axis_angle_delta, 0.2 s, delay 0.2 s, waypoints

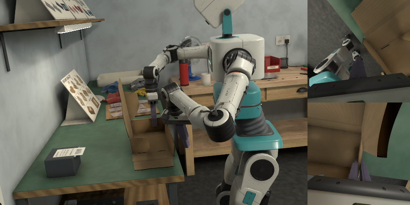R 432 -65 46, 0 0 -100, 18 -98 0, 9. L 270 186 34, -16 -26 -95, 94 -35 -7, 0. Base. Camera 220 1477 568, 13 -96 -26, -99 -11 -8

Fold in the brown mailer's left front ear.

right position: 0.1 0.0 0.0; rotation: 0.77 0.63 -0.11 0.6; gripper: 0.0
left position: 4.0 3.4 0.3; rotation: -0.21 -0.97 0.11 6.7
base: 0.0 0.0 0.0
